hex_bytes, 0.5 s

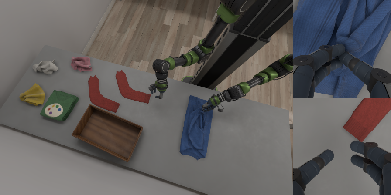R 66 885 345, -24 97 -11, -48 -2 88, 24, tips 0 -21 146, 12 20 146, -12 20 147. L 440 987 264, -27 93 -26, -95 -29 -6, 0, tips 0 4 145, 12 -5 147, -12 -6 147. Base. Camera 1835, 1 94 34, 100 -1 0

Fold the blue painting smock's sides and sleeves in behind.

800800800800800800CE280080080080080080080080080080A72A8127F97FF7A1FF6800800800800800800800800800800800800
